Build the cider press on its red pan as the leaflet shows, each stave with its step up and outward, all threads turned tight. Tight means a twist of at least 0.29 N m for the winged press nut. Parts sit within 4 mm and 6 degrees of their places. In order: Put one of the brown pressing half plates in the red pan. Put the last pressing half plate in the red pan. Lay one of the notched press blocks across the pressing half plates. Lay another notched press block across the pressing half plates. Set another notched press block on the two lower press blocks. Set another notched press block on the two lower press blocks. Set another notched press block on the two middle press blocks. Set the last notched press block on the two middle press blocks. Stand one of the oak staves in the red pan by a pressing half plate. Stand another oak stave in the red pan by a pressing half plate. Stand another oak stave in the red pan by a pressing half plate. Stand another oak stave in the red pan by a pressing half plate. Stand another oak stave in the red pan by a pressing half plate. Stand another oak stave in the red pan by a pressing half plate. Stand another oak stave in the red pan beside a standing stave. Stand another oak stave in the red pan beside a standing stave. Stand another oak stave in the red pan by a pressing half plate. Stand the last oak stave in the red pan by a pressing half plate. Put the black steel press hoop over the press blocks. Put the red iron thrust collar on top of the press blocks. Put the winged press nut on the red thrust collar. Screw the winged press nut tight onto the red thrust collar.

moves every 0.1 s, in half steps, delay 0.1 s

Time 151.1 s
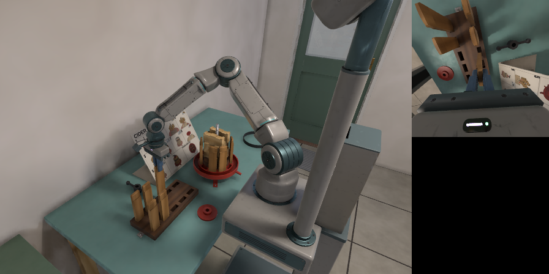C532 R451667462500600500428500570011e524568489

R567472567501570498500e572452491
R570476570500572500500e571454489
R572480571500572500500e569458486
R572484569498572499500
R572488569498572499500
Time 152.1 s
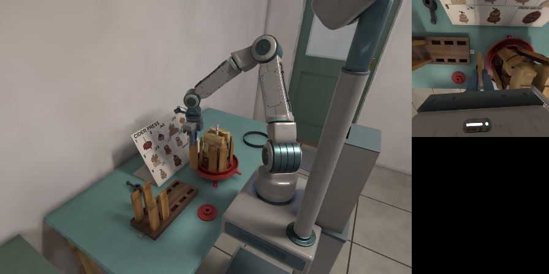C532 R489658498500600500550500587011e557547481

R545504537500546500500e518492491
R528510524501528498500e509498499
R515516511501512498500
R505522504
R502522501
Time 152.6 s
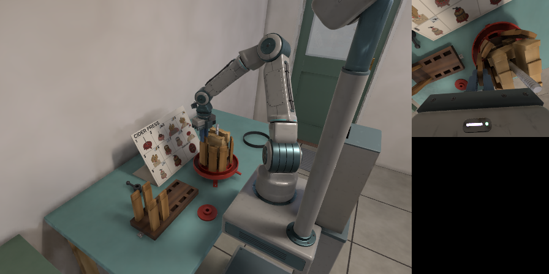C532 R500660507500600500578500563011e562546480

R502516501
hold
hold
hold
hold
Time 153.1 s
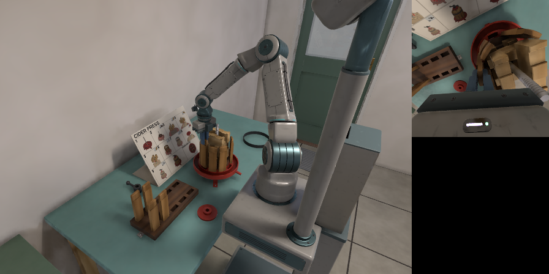C532 R500664507500600500577500563011e561547482

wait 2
R501504503499502502500
R503510503
R503508503
R502504501
R500506500
R500512500
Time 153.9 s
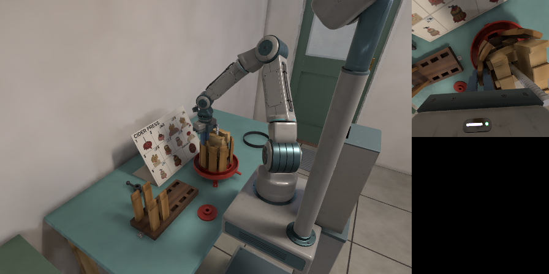C532 R500665507500600500578501563011e561548483

R500518500
R500520500
R500522500502500501500
R500522500
hold
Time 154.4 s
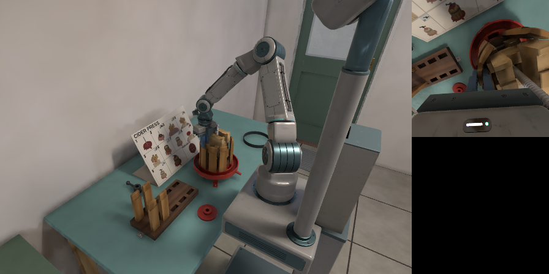C532 R500670507500600500578500563011e559550485

R500504500
R500504500
hold
R500504500500500500510
R500504500500500500509
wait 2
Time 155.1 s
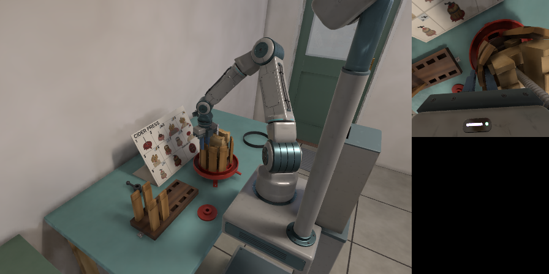C532 R500671507500600501578500563020e558550485

R500498500
R500482500
R500466500
R500456500
R499456497e519484481
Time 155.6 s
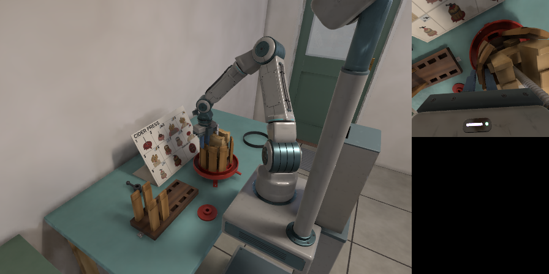C532 R500669507500600500578500563020e559548484

R490470484500504500500
R480486464498508499500
R463494438500512500500
R452498420500518500500
R449500410500522500500e453488470
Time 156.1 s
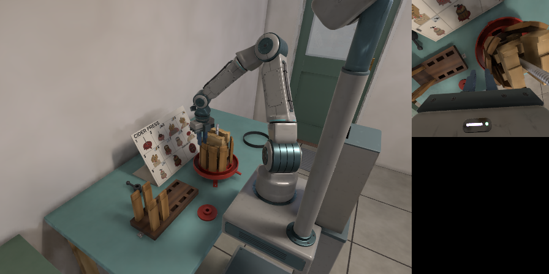C532 R496661500500600500581500558020e558544478

R447500408500524500516e452490472
R446502407500526500500
R446502405500532500500
R446504405498544499500
R448504406497556501500
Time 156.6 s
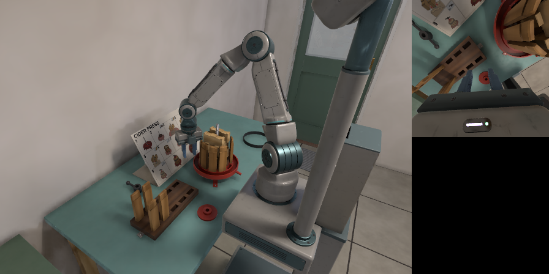C532 R481662475500600501593500537036e543541468

R447504408500566500500e447500456
R450502406500570500500e447502454
R448504406500566500500e446504453
R449504408500560500500e446506453
R454508414500554500500e451510457
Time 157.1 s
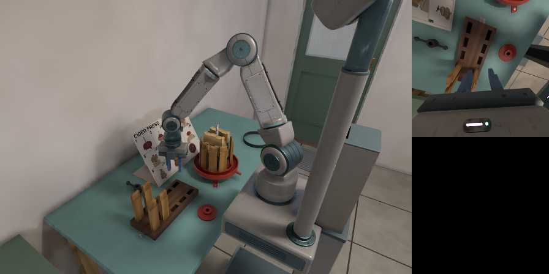C532 R467663450500600500598500480036e528541456

R459508424499546502500e458512461
R471510447499530502500e467510473
R482512469500516500500e476510484
R492522487500508500500e478512495
R499528497
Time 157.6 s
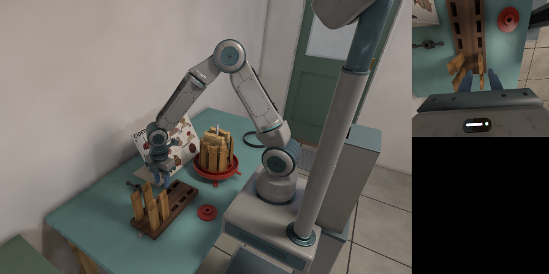C532 R458665432500600500585500447036e518544448

R500520500
R500508500
hold
hold
R500512500
